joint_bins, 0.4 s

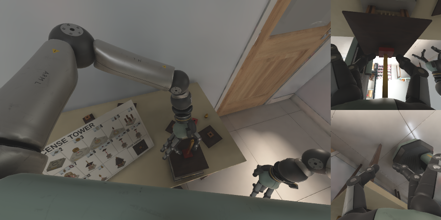R joints 66 86 -115 120 -45 -24 -49, 263 -421 5, 0 1 -100, -96 28 0, 30, tips 0 -25 145, 23 101 131, 0 23 146, -23 100 131. L joints 95 8 -113 102 -52 27 -63, 327 -70 166, -47 -20 -86, 35 -94 2, 47, tips 0 33 145, 23 -103 129, 0 -31 146, -23 -103 129. Torso joints 804. Base. Camera 126 4 740, 57 5 -82, 9 -100 0

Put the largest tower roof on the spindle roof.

128 127 128 128 128 128 128 59 128 128 128 128 128 128 128 128 128 128 128 128 136 145 122 113 129 144 124 95 128 128 128 128 128 128 128 128 128 128 128 128 128 128 128 128
